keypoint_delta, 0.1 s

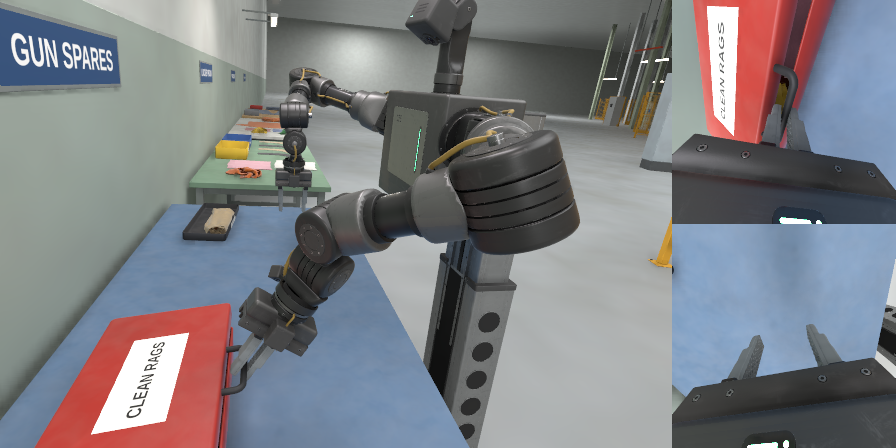R -113 378 1269, 0 100 0, 99 0 16, 61. L -113 424 536, -53 84 -9, 83 54 16, 10. Base. Camera 1351, 2 32 95, 100 -7 0

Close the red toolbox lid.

R499501501500500500500500500 L497513504498498501513510504 B500500500
